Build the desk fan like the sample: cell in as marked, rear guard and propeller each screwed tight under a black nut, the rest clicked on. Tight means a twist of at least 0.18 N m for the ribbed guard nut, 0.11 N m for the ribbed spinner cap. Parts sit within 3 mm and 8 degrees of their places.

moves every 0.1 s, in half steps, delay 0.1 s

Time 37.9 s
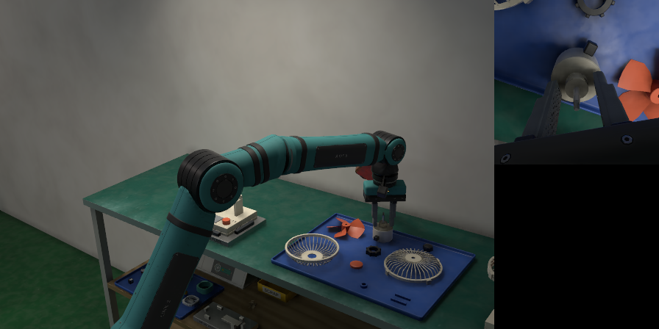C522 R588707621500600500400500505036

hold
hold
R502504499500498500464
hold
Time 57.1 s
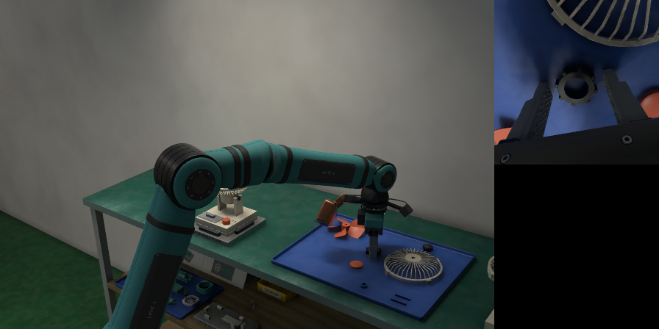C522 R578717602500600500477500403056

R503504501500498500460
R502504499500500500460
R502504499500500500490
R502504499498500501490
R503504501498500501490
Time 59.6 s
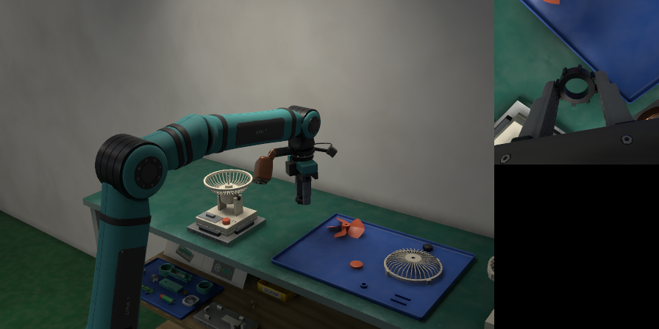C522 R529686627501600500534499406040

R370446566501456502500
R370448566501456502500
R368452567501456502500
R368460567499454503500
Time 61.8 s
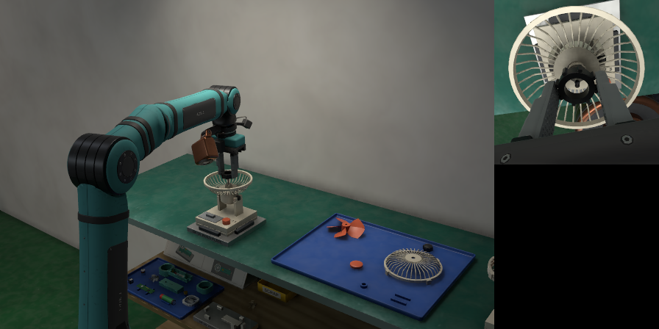C522 R478678654500600500581500442040

R502534499
R504530498
R504522498
hold
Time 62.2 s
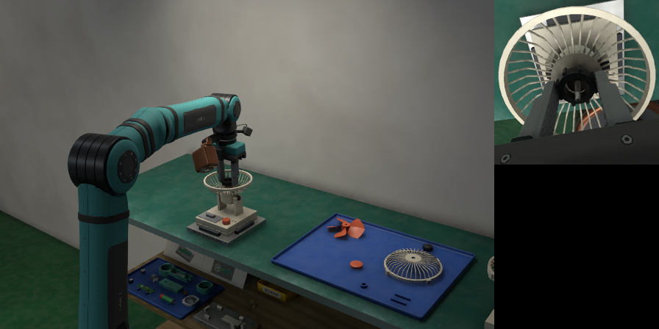C522 R478683654500600500581500442040

R503510501
hold
hold
R503504501500544500500
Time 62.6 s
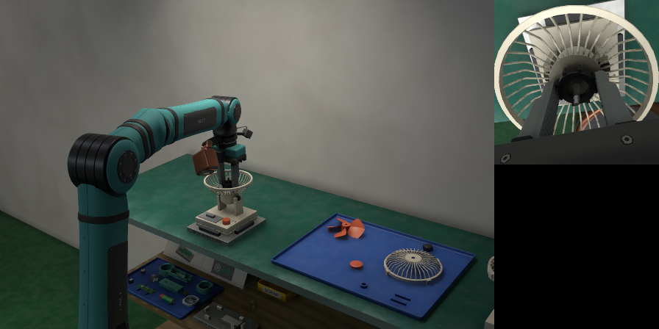C522 R478685654500600500581500442040

R503504501500588500500
R503504501500624500500
R503504501500636500500
R503504501500640500500
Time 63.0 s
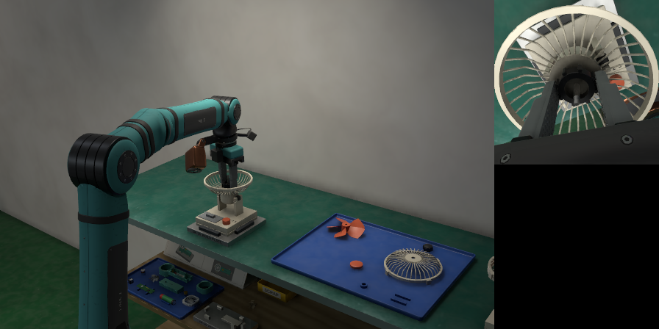C522 R478685654500600500562500422040

R503504501500642500500
R503504501500642500500
R503504501500642500500
R503504501500642500500
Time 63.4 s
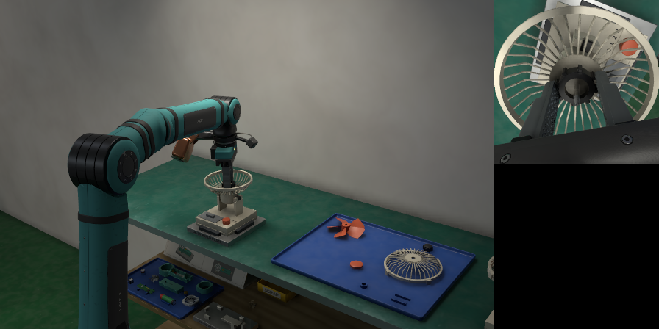C522 R478685654500600500478500403040

R503504501500642500500
R503504501500640500500
R503504501500640500500
R503504501502640499500
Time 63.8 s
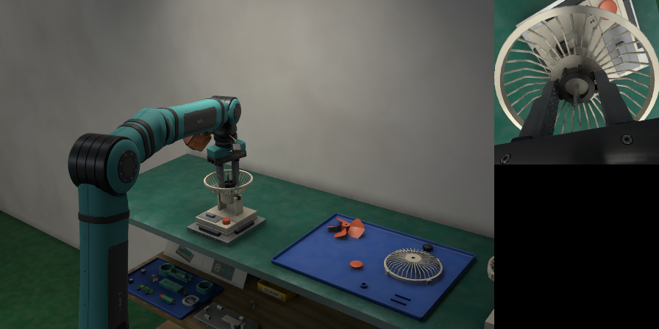C522 R478685654500600499414500449040

R503504501502642499500
R503504501502642499500
R503504501502642499500
R503504501500640500500
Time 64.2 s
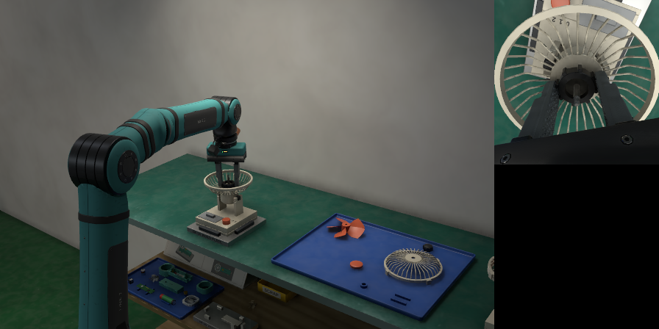C522 R478685654500600500403500526040

R504504503500640500500
R504504503500640500500
R504504503502642499500
R503504501502642499500
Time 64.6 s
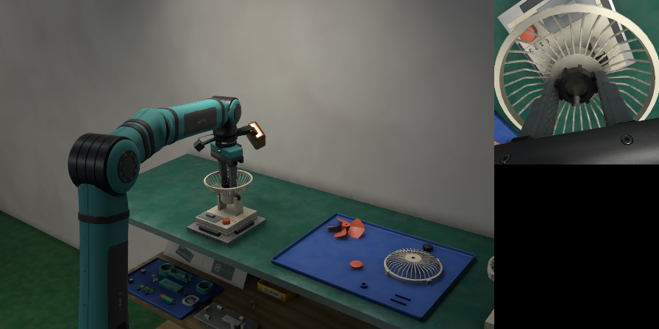C522 R478685654500600500451500587040

R503504501502642499500
R504504503500640500500
R503504501500640500500
R503504501500640500500
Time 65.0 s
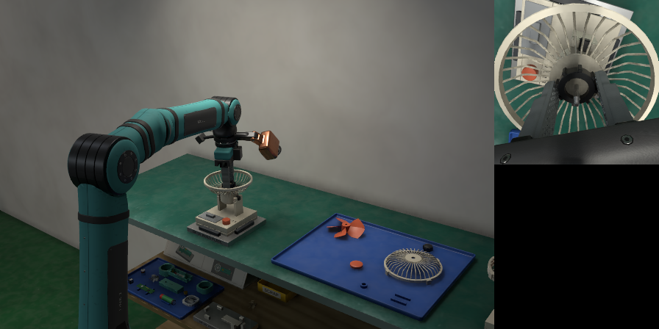C522 R478685654500600500520500598040

R503504501500642500500
R503504501500642500500
R503504501500640500500
R503504501500626500500
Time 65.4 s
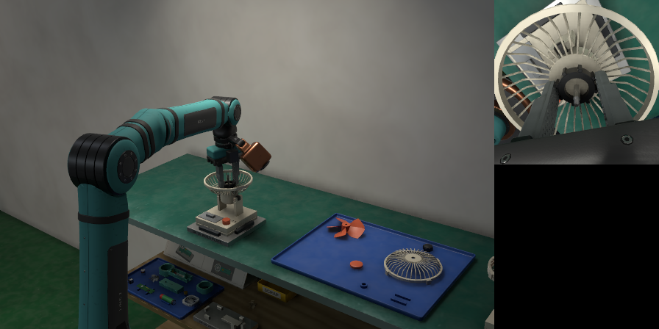C522 R478685654500600500584500554040

R503504501500596500500
R503504501500564500500
hold
hold
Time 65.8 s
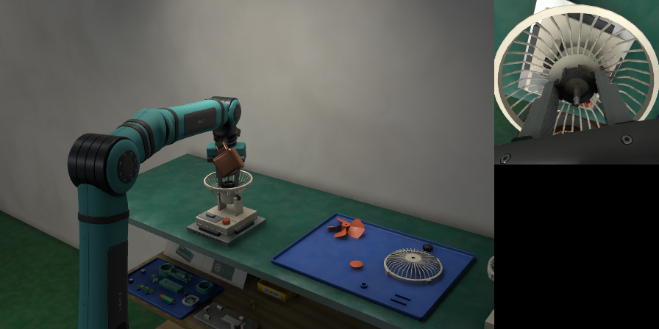C522 R478685654500600500600500490040

hold
hold
hold
R503504501500500500512
hold
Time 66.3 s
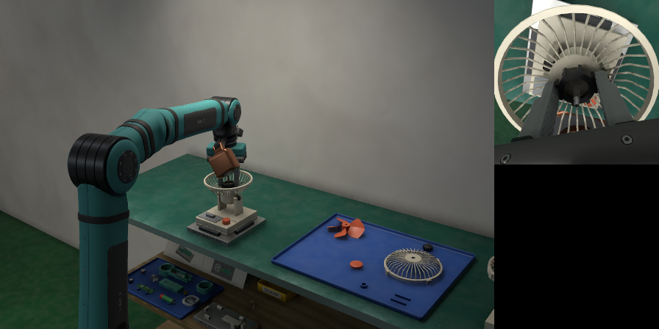C522 R478685654500600500598500481040

hold
hold
R504500498500480500500
R504498500500436500500
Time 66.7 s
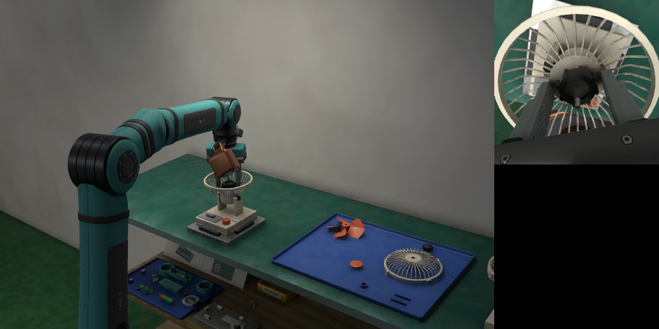C522 R478686654500600500598500481052

R504498500500394500500
R503500501500366500500
R502502499500356500500
R502502499500354500500
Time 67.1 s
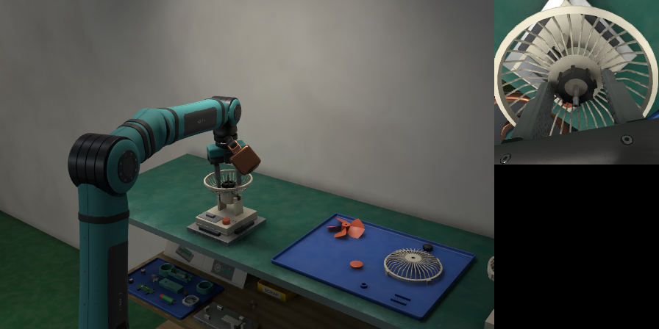C522 R478685654500600500593500538052

R502502499500354500500
R502502499500354500500
R503502501500354500500
R503502501502354499500
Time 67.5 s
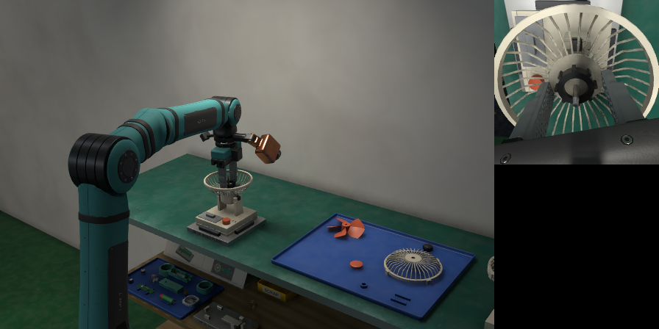C522 R478685654500600500534500594052

R504502500502354499500
R504502498501356502500
R504502498500356500500
R502502499501354502500
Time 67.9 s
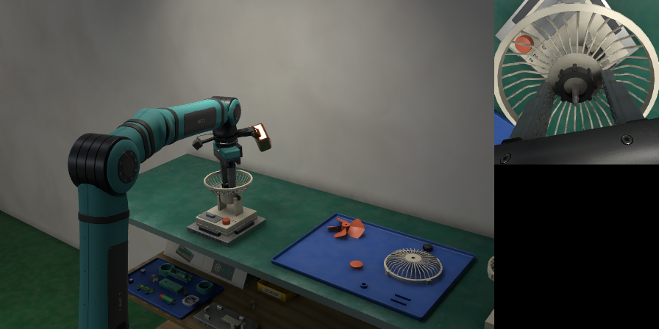C522 R478685654500600500453500588052

R502502499501354502500
R502500499501354502500
R504500500500354500500
R504502500500354500500
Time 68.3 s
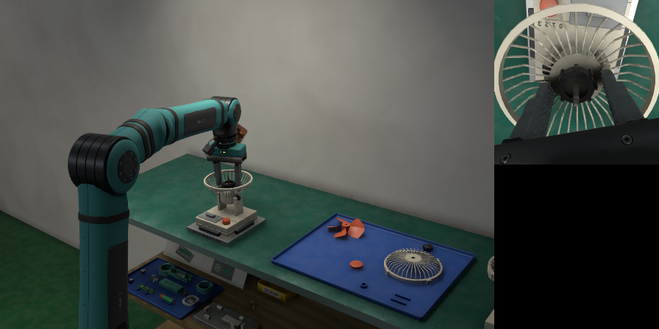C522 R478685654500600500403500524052

R503502501500354500500
R503502501499354503500
R502502499499356503500
R504502500499356503500
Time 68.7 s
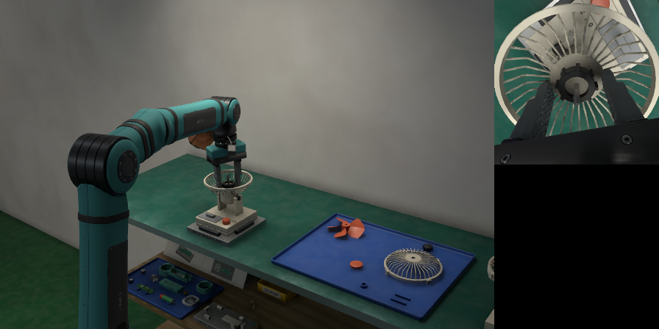C522 R478685654501600500412501453052

R504502498500370500500
R503502501500400500500
R502502499500436500500
R503502501498468501500
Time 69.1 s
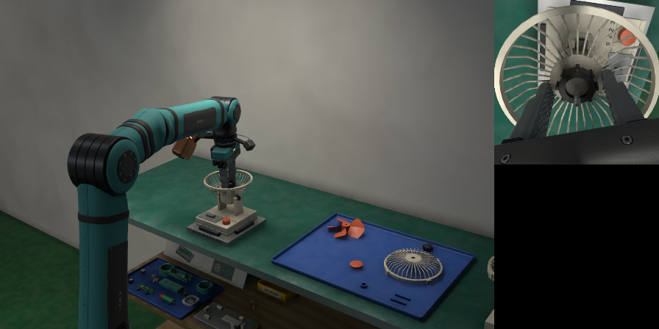C522 R478685654501600500472500404052

R503502501498488501476
hold
hold
hold
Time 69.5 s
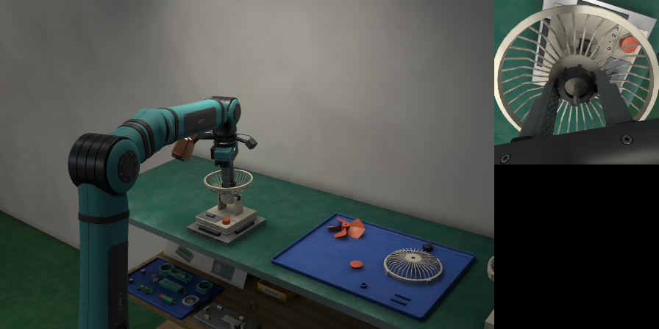C522 R478685654500600500481500402040

R502502499500522500500
R503502501500564500500
R503504501500606500500
R503504501501632502500
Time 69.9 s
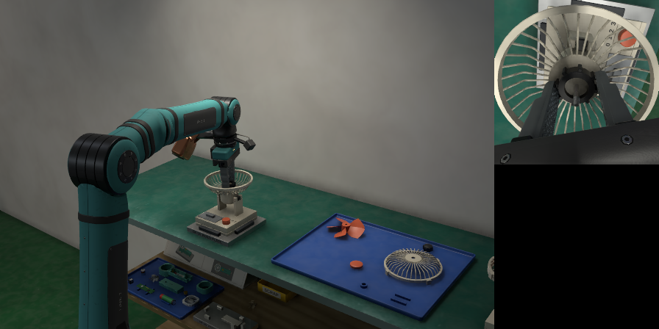C522 R478685654500600500462500407040

R503504501501642502500
R503504501502646499500
R503504501502646499500
R503504501503646501500
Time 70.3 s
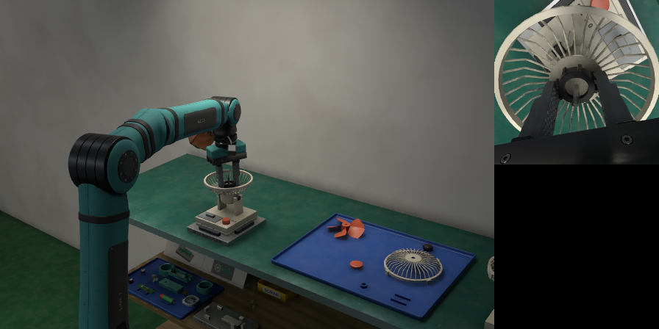C522 R478685654500600499407500463040

R503502501503646501500
R503502501502646499500
R503502501502646499500
R503502501502646499500
